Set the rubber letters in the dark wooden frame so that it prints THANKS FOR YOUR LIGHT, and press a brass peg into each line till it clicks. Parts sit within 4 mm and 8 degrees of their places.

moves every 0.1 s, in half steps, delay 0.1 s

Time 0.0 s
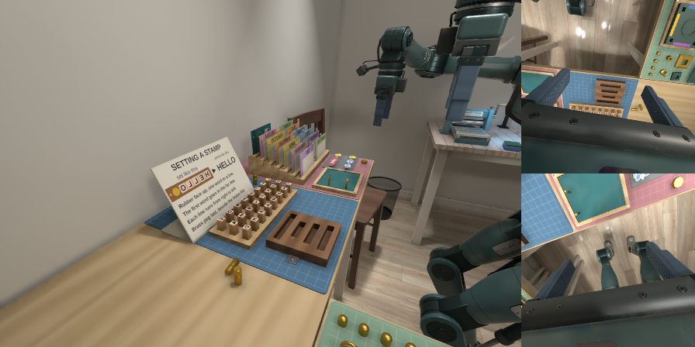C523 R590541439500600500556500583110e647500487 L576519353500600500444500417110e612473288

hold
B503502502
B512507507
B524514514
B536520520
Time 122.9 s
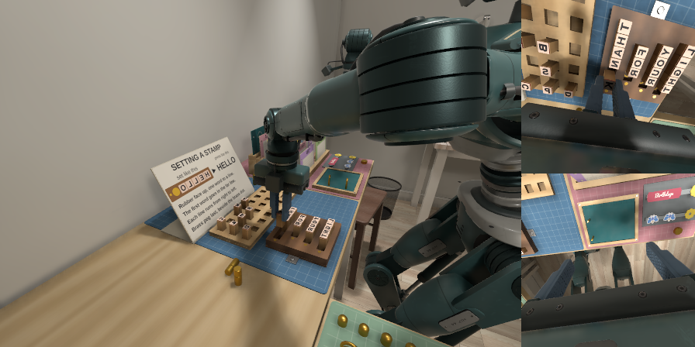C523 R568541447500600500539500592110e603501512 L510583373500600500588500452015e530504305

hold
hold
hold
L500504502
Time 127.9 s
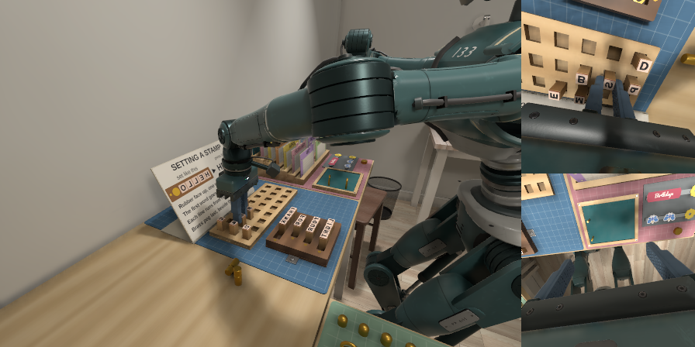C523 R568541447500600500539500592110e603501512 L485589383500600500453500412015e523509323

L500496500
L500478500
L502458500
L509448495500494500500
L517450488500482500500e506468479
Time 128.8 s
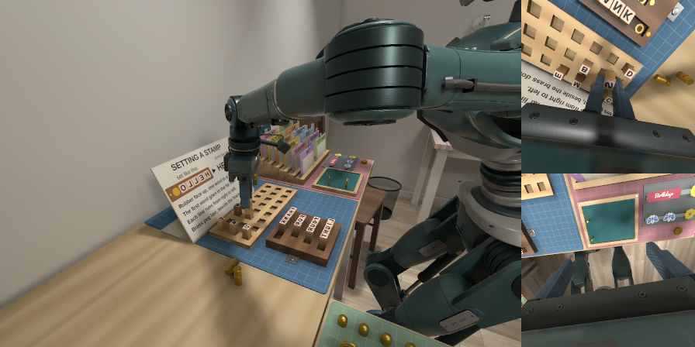C523 R568541447500600500539500592110e603501512 L490576379499600500492500400015e525502316

L534500476500408500500
L536502476500408500500
L536506476500408500500e515494468
L534510478500412500500e513496472
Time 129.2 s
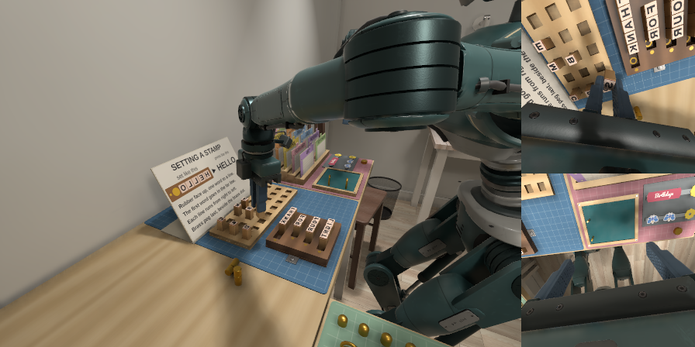C523 R568541447500600500539500592110e603501512 L498576374499600500556500417015e528502309

L536516480500428498500e511500477
L536522482500448498500
L535528486500472500500
L531530492
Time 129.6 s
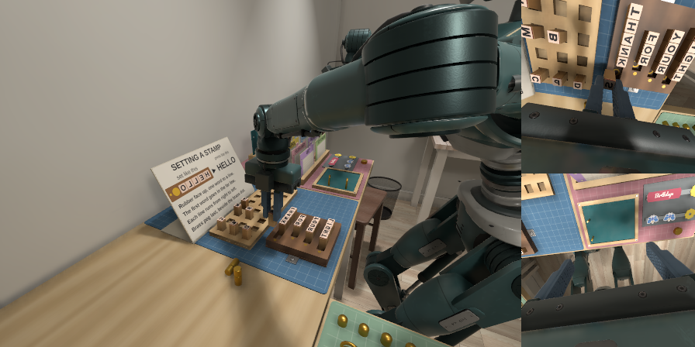C523 R568541447500600500539500592110e603501512 L505580370500600500587500451015e530502304

L520522496
hold
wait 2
L500502502
L500506502
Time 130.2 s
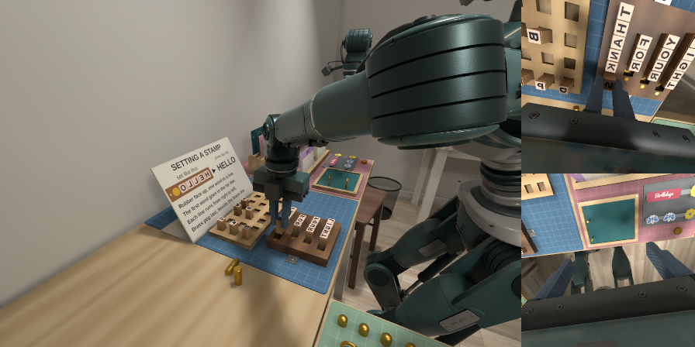C523 R568541447500600500539500592110e603501512 L509584369500600500588500452015e531504302

L500508502
L500510502
L500510500
L500512500
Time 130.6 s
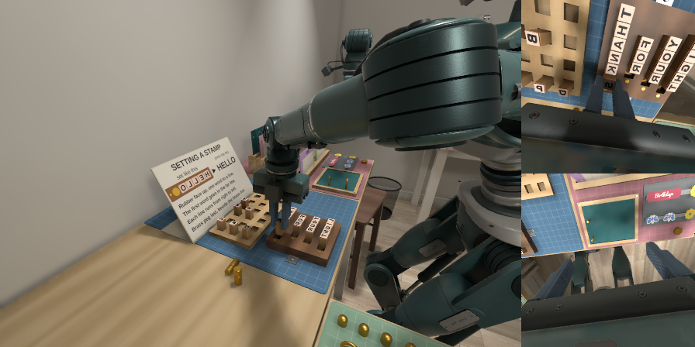C523 R568541447500600500539500592110e603501512 L509585370500600500588500452015e531504303

L500512500500498500500
L500510502
L500508502
L500508500
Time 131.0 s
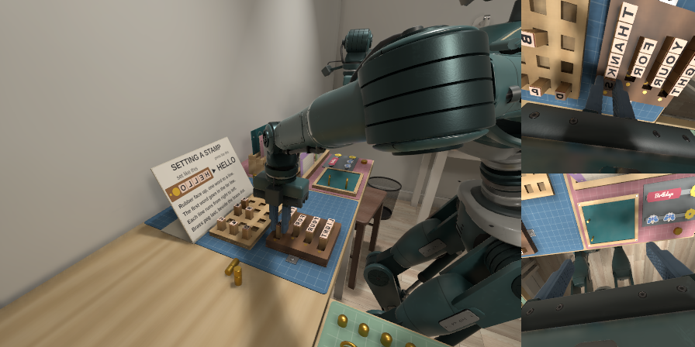C523 R568541447500600500539500592110e603501512 L509588370500600500588500453015e530505303

L500506500
L500504500
hold
hold
L500502500500500500510
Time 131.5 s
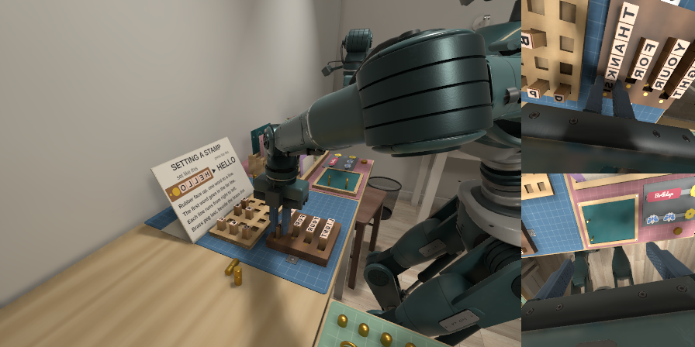C523 R568541447500600500539500592110e603501512 L509589370499600500588500453015e530506304

L500502500500500500507
hold
hold
L500486500
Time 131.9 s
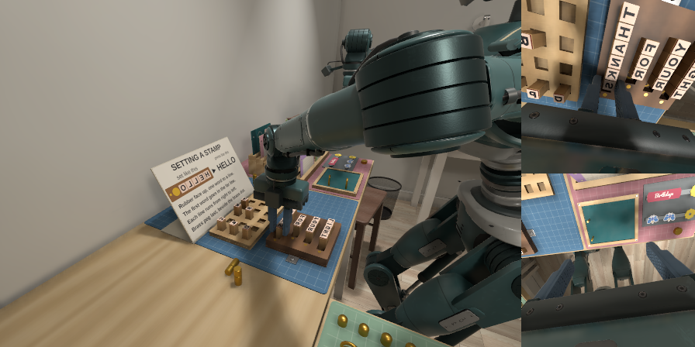C523 R568541447500600500539500592110e603501512 L509589370499600500588500453022e530506304

L500462500
L486454481500500500503
L464464452
L447480425500500500504
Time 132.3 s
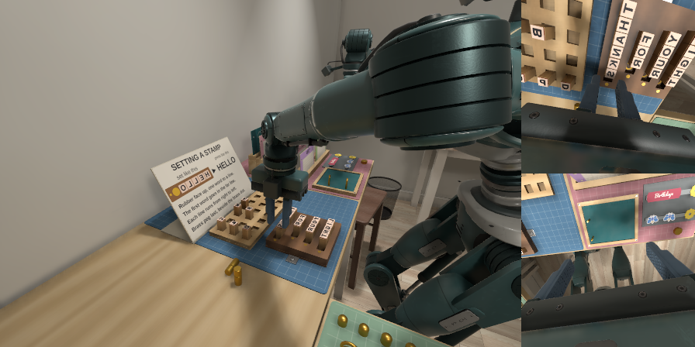C523 R568541447500600500539500592110e603501512 L507582367499600500588500453025e532504301

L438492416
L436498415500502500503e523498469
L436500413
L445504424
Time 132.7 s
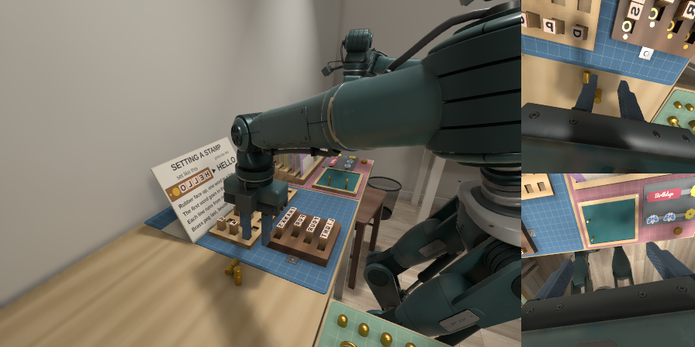C523 R568541447500600500539500592110e603501512 L494580349500600500588500452032e537503293

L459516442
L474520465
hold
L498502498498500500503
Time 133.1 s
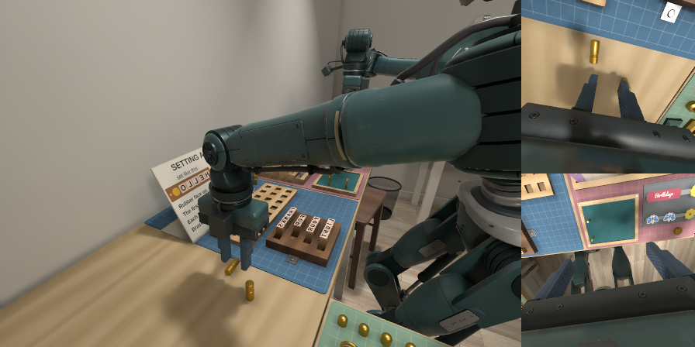C523 R568541447500600500539500592110e603501512 L486583338500600500588500452032e539505290

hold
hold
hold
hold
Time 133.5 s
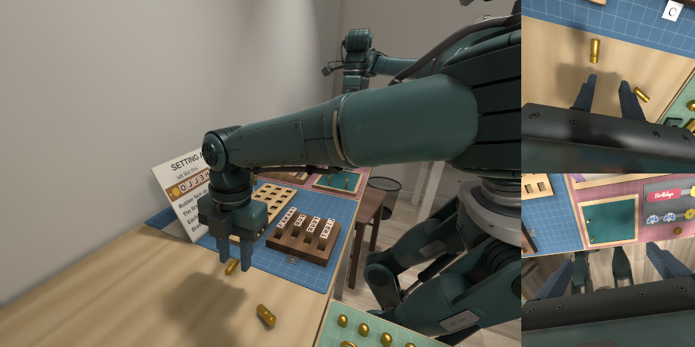C523 R568541447500600500539500592110e603501512 L486583338500600499588500452035e539505291

hold
L503500494496462500500
L509502487492424499500
L512502485488408499500
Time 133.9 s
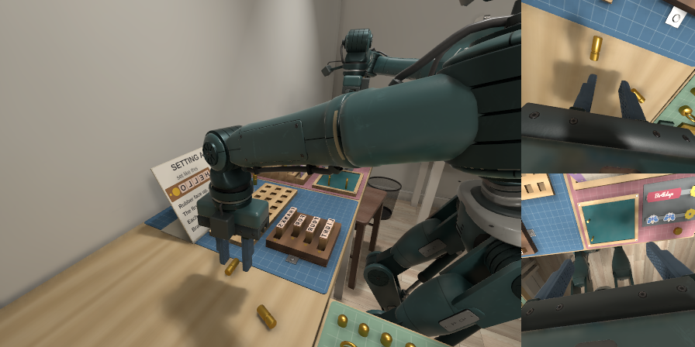C523 R568541447500600500539500592110e603501512 L487583337500600497595499470035e539505290

L512502485488406499500e498490504
L512502485488406499500
L510500485488406499500
L512502485489406495500
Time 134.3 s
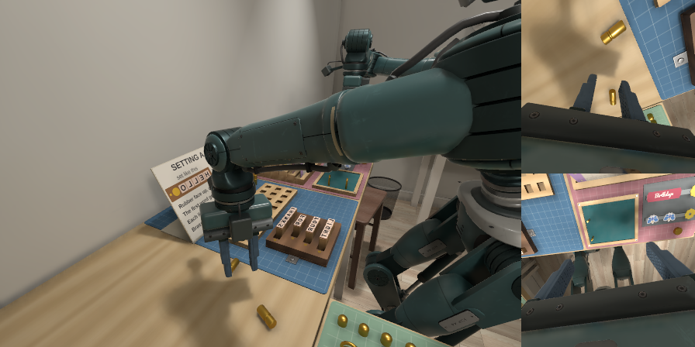C523 R568541447500600500539500592110e603501512 L490583334505599490593499537035e539504291

L512502485493406491500
L510500485493406489500
L510500485493406489500
L513502487495406489500e504500496
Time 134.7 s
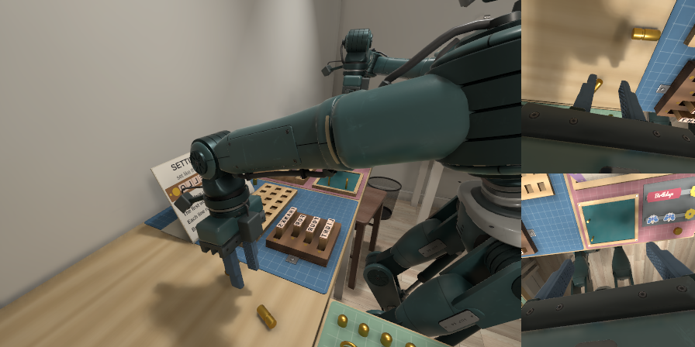C523 R568541447500600500539500592110e603501512 L492583331518598492548499588035e538505292

L512502485497406488500
L510500485499408488500
L510500485503408490500
L510500485505406489500
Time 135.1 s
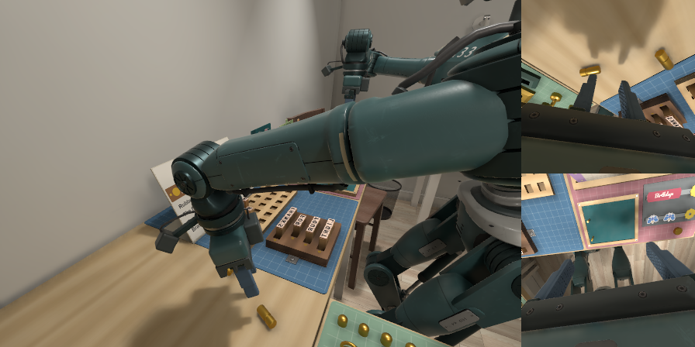C523 R568541447500600500539500592110e603501512 L495584328527596506480499598035e540505289

L512502485505406489500
L510502485507408489500
L512500485507408489500
L512500485509406493500
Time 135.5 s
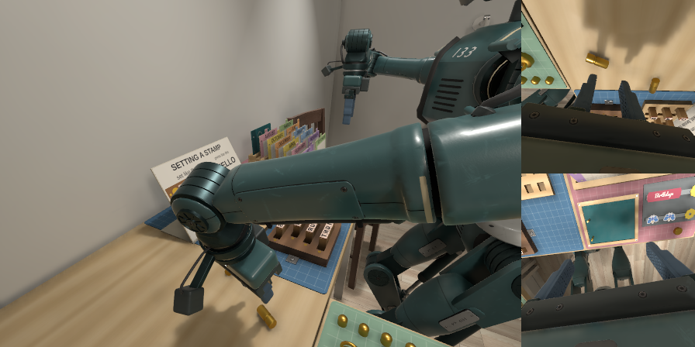C523 R568541447500600500539500592110e603501512 L497584324522593529422499563035e548507281

L510500485510406497500
L510502485512406499500
L510502485512406499500
L509504487512406499500e581506467
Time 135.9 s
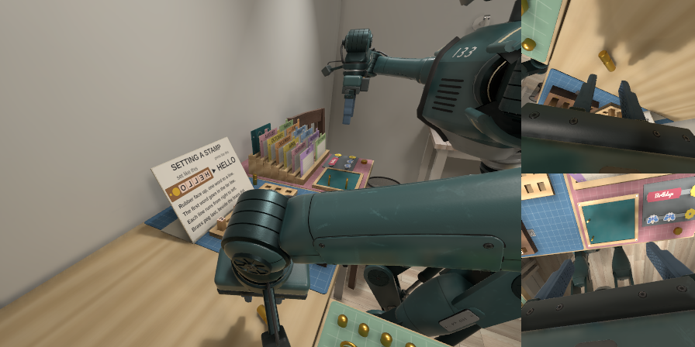C523 R568541447500600500539500592110e603501512 L500585321498590544400498498035e563508271

L507506489510412501500e574510476
L509512489508436499500
L507516491506462499500
L505516493
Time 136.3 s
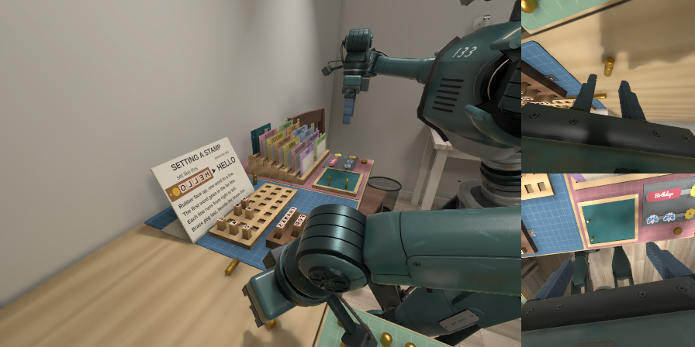C523 R568541447500600500539500592110e603501512 L501586319473587542416500446035e578510266

L502506498500496500500
hold
hold
L498516502
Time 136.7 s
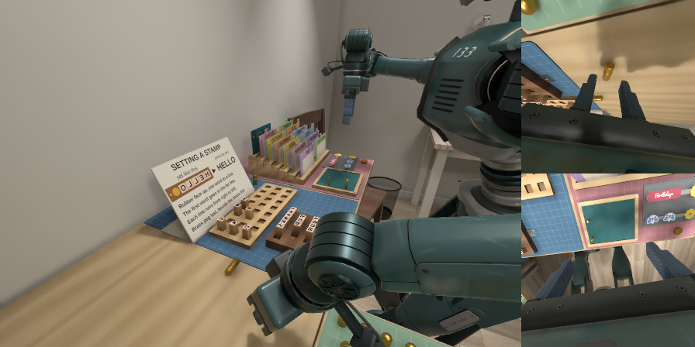C523 R568541447500600500539500592110e603501512 L502587318471587541418500443035e579510265

L499532506500502500496
L499536506
L500532502500500500493
L500520500500500500500
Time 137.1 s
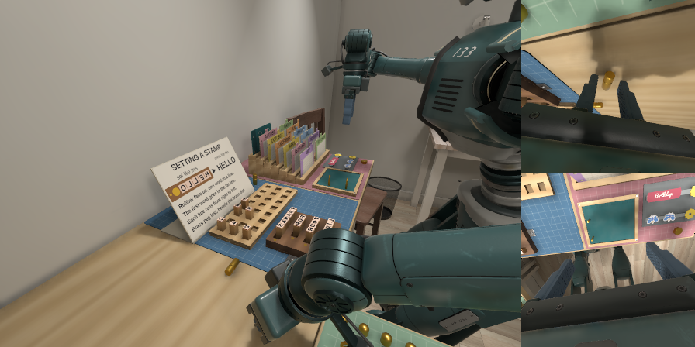C523 R568541447500600500539500592110e603501512 L501593319472587541418500443027e576509266

L500508500500500500476
hold
hold
hold
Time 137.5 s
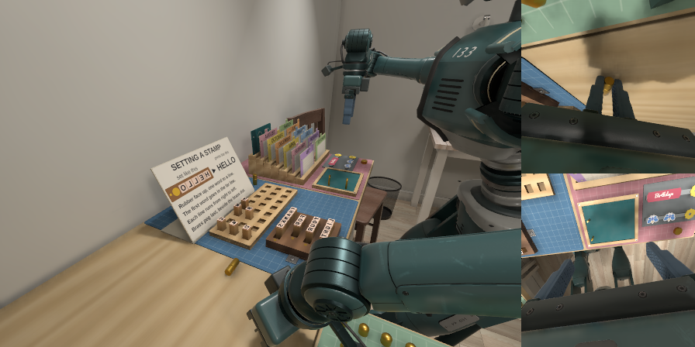C523 R568541447500600500539500592110e603501512 L502595319472587541418500443014e574509267

L500496500
L500474500
L500448500
L502428500
L502420504500504500500
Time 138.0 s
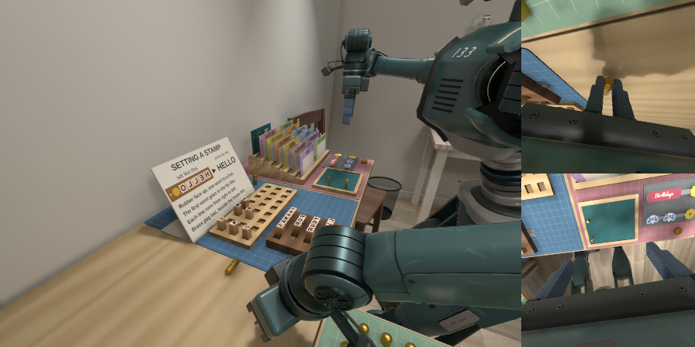C523 R568541447500600500539500592110e603501512 L502590319472587541418500443014e577509266

L505434509494518499500
L508458517486536500500
L511478523478560498500
L511490525470576497500
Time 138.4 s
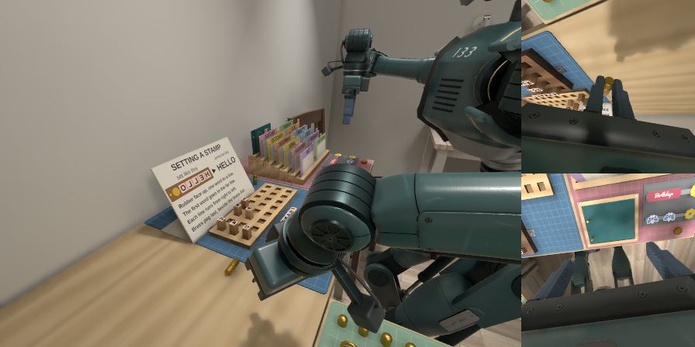C523 R568541447500600500539500592110e603501512 L503576321477589540411498454014e579509265

L513496525468582498500
L515500526468584498500
L515500528468584500500
L515500530468584506500
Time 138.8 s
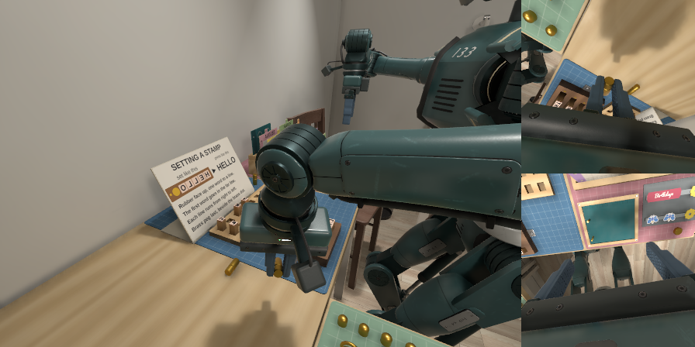C523 R568541447500600500539500592110e603501512 L505575326499597525401496513014e566508270

L515500530474584515500
L515502528478584523500
L515500528481584528500e492494505
L515500528483584528500
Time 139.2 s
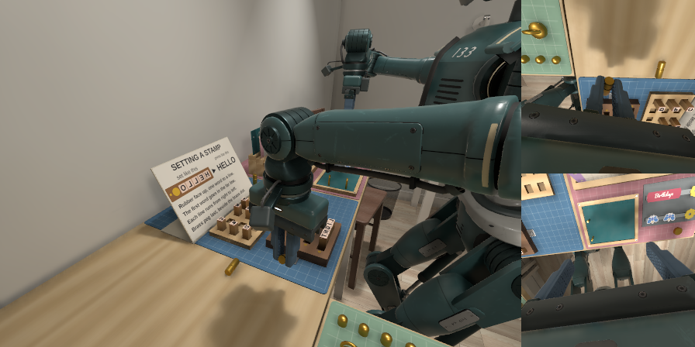C523 R568541447500600500539500592110e603501512 L508575333499600504428496569014e558507275

L515500528483584528500
L515502528483584528500
L515500528493584531500
L515500528505584530500
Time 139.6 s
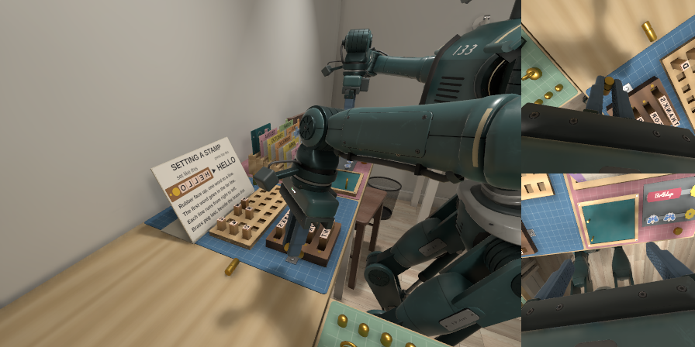C523 R568541447500600500539500592110e603500512 L512575339478597498483498599014e558507275

L515500528513584529500e568508464
L515500528515584530500
Re498502500 L515498528515584530500e571510472
L515496528515584528500e558506481
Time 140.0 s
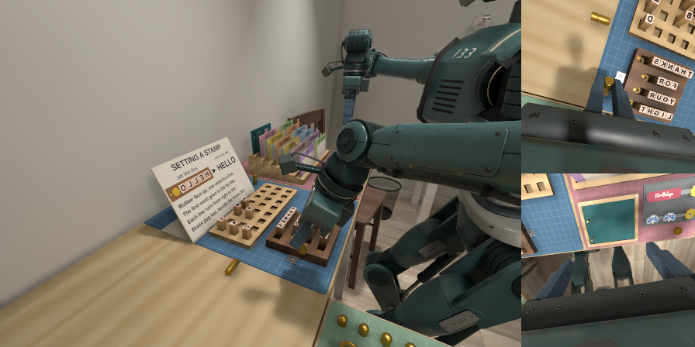C523 R568541447500600500539500592110e603501512 L515575345463590524545495589014e570508268

L513500527519574522500e533496488
L510502521518562514500
L508500519517556510500
L508498519519554508500
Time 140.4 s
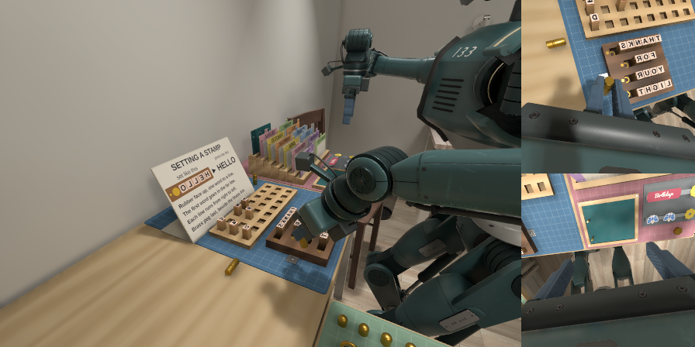C523 R568541447500600500539500592110e603501512 L518575351470579553585497553014e578508266

L510498519519552504500
L510498519520552502500
L511498523524560501500
L513500525528570501500
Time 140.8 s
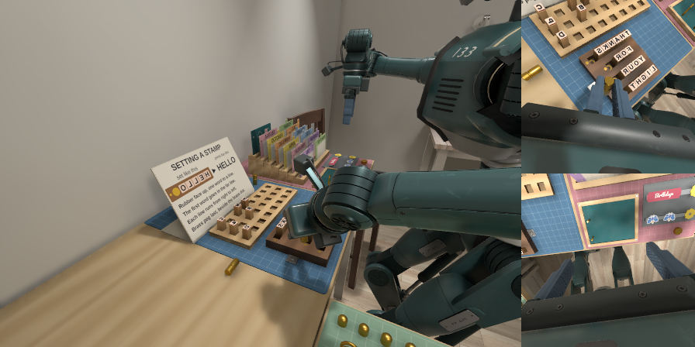C523 R568541447500600500539500592110e603501512 L520575354491570571598495517014e574508267

L513500527530574503500
L513504527530572503500
L513516525522556502500
L510534521510528501500
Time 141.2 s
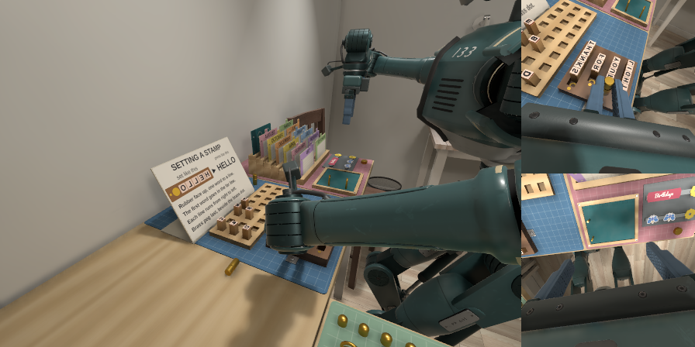C523 R568541447500600500539500592110e603501512 L522576359531554578594497465014e556509275

L510536515502508502500
L505520508
hold
L500500500
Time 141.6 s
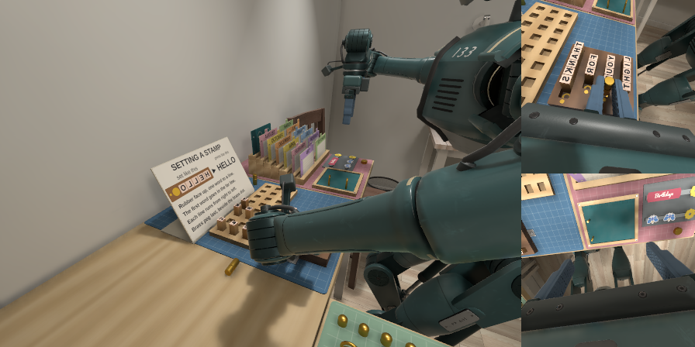C523 R568541447500600500539500592110e603501512 L524582363541551576588500453014e549512281

hold
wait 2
L502504500
L502506502
L502510502
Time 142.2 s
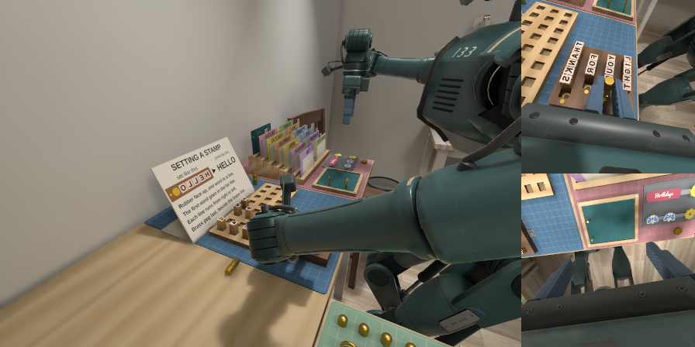C523 R568541447500600500539500592110e603501512 L524582363540551576588500453014e549512281

L500510500
L500512500
L500512500
L500514500500500500500e491496507
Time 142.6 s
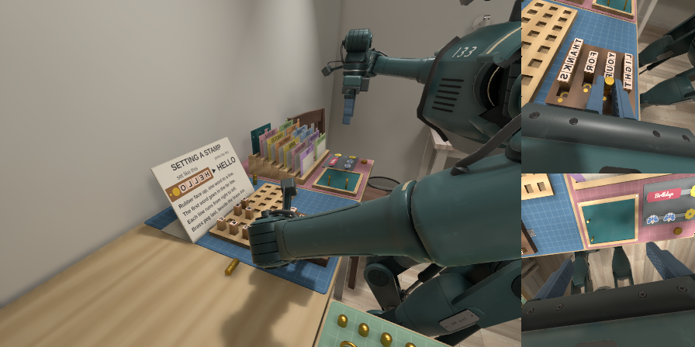C523 R568541447500600500539500592110e603501512 L524584363540550576588500453014e549513281

L500520500e489498509
L500524498e493504507
L498526496e496510504
L498530496e496510504
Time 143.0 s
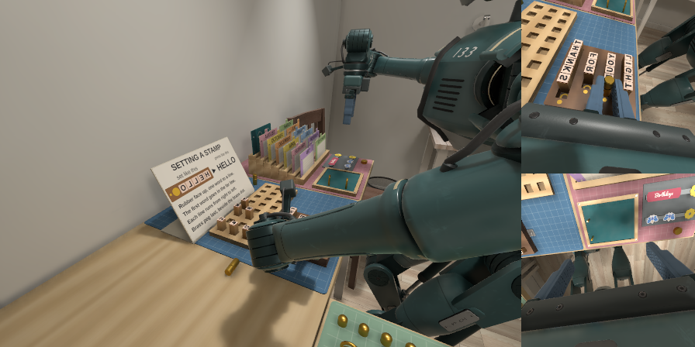C523 R568541447500600500539500592110e603501512 L525584364541549577588500453014e547512283

L497534494e493506507
L497536492e493504507
L495534491e498506502
L495530492e498506502
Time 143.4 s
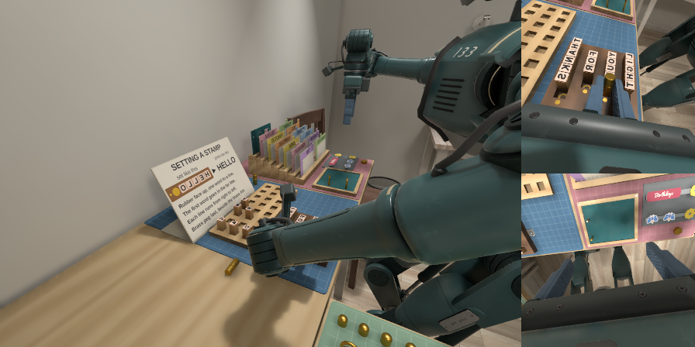C523 R568541447500600500539500592110e603501512 L525586364542547577588500452015e546513284

hold
hold
hold
L497514492
